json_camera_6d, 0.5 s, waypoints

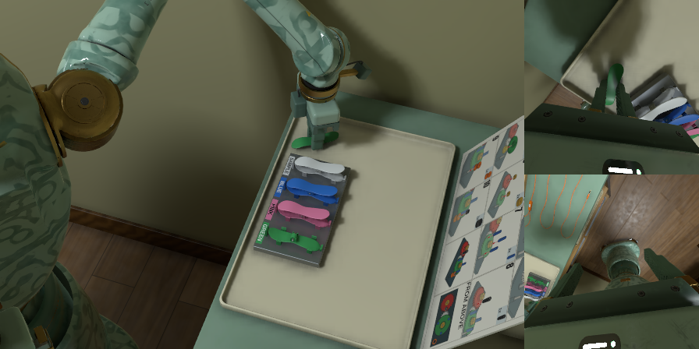R -285 241 853, 0 62 79, -88 38 -29, 110. L 96 -67 1417, 1 63 78, 22 76 -62, 17. Base. Camera 1096, 0 -62 -79
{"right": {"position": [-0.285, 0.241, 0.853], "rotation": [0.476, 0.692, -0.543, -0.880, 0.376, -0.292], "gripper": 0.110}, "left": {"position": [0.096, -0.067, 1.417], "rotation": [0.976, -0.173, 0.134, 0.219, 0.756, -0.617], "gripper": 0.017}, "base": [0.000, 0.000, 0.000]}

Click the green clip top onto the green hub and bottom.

{"right": {"position": [-0.285, 0.241, 0.853], "rotation": [0.476, 0.692, -0.543, -0.880, 0.376, -0.291], "gripper": 0.110}, "left": {"position": [0.090, -0.065, 1.356], "rotation": [0.978, -0.166, 0.129, 0.210, 0.759, -0.616], "gripper": 0.009}, "base": [0.000, 0.000, -0.001]}
